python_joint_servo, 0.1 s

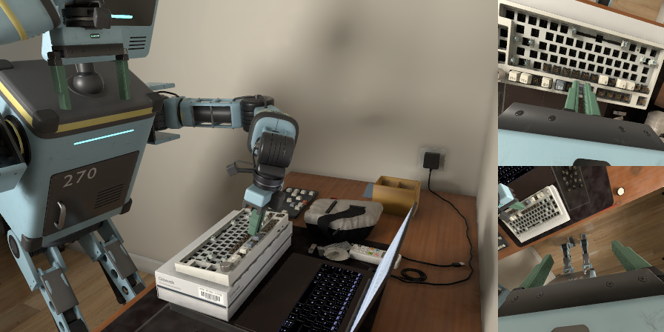R joints 157 32 -78 95 -53 115 -105, 400 -149 1216, 1 0 -100, 0 -100 0, 110. L joints 122 24 -95 77 -74 93 -117, 545 127 878, -26 -5 -97, -18 98 0, 9. Torso joints 361. Base. Camera 1073 -561 1319, -59 75 -31, 79 61 -2
right.servo_j([2.743, 0.561, -1.364, 1.661, -0.926, 2.010, -1.833])
right.gripper.move(0.110)
left.servo_j([2.131, 0.424, -1.663, 1.342, -1.290, 1.622, -2.049])
left.gripper.move(0.009)
torso.move(0.361)
base.move(0.000, 0.000, 0.000)

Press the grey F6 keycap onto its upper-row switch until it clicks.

left.gripper.move(0.000)
